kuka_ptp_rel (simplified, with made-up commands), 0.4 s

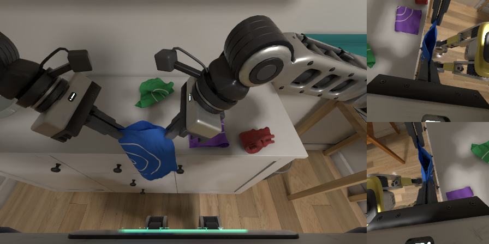R joints 72 31 -70 133 81 -76 9, 284 26 1010, 0 53 -85, 100 -2 -1, 2. L joints 85 75 -83 139 107 -64 -30, 286 142 1009, -1 -53 -85, -100 2 1, 3. Torso joints 422. Base. Head 0 54. Camera 113 0 1285, 58 0 -81, 0 -100 0

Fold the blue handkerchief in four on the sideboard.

R: PTP_REL {A1 -4.68, A2 1.21, A3 -3.06, A4 -3.63, A5 -2.75, A6 3.18, A7 -4.95}
R: GRIP(0.0)
L: PTP_REL {A1 -5.30, A2 -2.25, A3 -3.19, A4 -4.10, A5 -3.88, A6 2.93, A7 -3.13}
L: GRIP(0.0)
